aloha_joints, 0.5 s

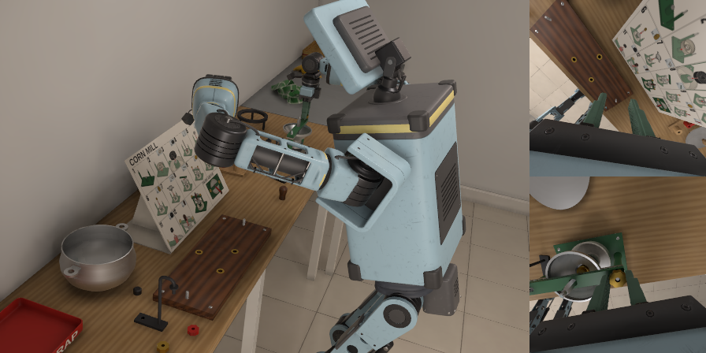R joints 103 66 -85 68 88 -89 -9, 514 -563 172, 1 0 -100, 19 -98 0, 28. L joints 127 39 -100 102 -75 89 -69, 475 179 278, 1 0 -100, 76 -65 1, 39. Torso joints 471. Base. Camera -292 1449 1020, 38 -80 -47, -88 -47 10
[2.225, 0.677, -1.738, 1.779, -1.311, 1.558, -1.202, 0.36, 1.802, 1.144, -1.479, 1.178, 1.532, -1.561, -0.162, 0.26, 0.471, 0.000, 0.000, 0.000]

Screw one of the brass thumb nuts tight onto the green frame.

[2.231, 0.678, -1.735, 1.780, -1.309, 1.561, -1.202, 0.36, 1.832, 1.140, -1.516, 1.170, 1.554, -1.559, 0.934, 0.17, 0.470, 0.000, 0.000, 0.000]
